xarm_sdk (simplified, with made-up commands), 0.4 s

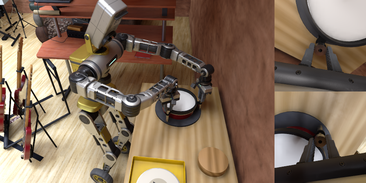R 445 27 116, 0 0 -100, -70 -72 0, 27. L 603 198 115, 0 0 -100, -63 77 0, 29. Base. Camera 691 -867 1060, -34 67 -66, 91 42 -3
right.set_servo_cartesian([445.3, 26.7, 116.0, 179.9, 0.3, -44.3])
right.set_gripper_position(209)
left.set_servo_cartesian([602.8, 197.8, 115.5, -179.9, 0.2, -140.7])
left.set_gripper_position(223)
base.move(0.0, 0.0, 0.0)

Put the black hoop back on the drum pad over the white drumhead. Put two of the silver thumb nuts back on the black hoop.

right.set_servo_cartesian([446.4, 26.3, 113.8, 179.9, 0.3, -60.3])
right.set_gripper_position(309)
left.set_servo_cartesian([602.1, 196.4, 114.0, -179.9, 0.1, -156.9])
left.set_gripper_position(308)
